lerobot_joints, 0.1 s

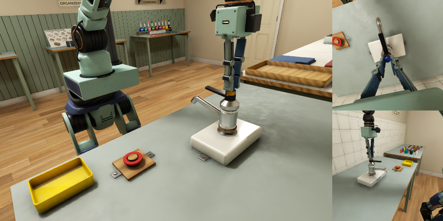R joints -8 37 12 76 -7 68 20, 589 154 200, 0 1 -100, 0 100 1, 19. Torso joints 385. Base. Camera 862 -307 374, -70 57 -44, 65 75 -6
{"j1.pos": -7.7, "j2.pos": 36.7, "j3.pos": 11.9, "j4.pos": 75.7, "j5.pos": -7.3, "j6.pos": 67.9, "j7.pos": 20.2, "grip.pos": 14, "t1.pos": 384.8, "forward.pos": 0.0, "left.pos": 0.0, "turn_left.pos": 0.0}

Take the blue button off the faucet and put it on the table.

{"j1.pos": -7.6, "j2.pos": 35.8, "j3.pos": 12.0, "j4.pos": 75.5, "j5.pos": -7.2, "j6.pos": 69.0, "j7.pos": 20.1, "grip.pos": 0, "t1.pos": 384.9, "forward.pos": 0.0, "left.pos": 0.0, "turn_left.pos": 0.0}
